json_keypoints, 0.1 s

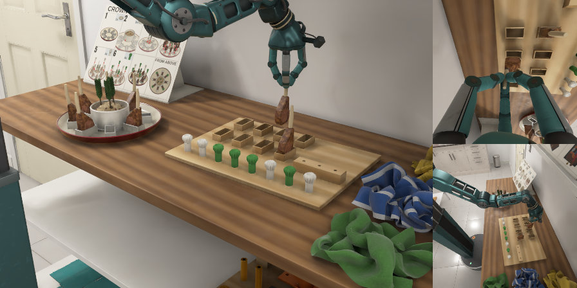R 687 -105 1024, 9 2 -100, -88 47 -7, 3, tips 0 -10 151, 9 5 152, -9 5 152. Base. Camera -402 -833 1415, 68 61 -40, 66 -75 -1
{"arm": {"points": [676.2, -107.2, 1143.9, 696.8, -110.1, 1025.2, 676.4, -99.2, 1023.6], "thumb": [0.0, -9.7, 151.2], "index": [8.7, 5.0, 151.6], "middle": [-8.7, 5.0, 151.6]}, "base": [0.0, 0.0, 0.000]}

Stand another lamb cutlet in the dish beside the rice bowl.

{"arm": {"points": [665.2, -66.7, 1174.0, 687.4, -74.1, 1055.1, 659.5, -55.6, 1053.4], "thumb": [0.0, 9.8, 139.6], "index": [-15.3, -9.0, 133.5], "middle": [15.9, -9.2, 132.8]}, "base": [0.1, 0.0, 0.000]}
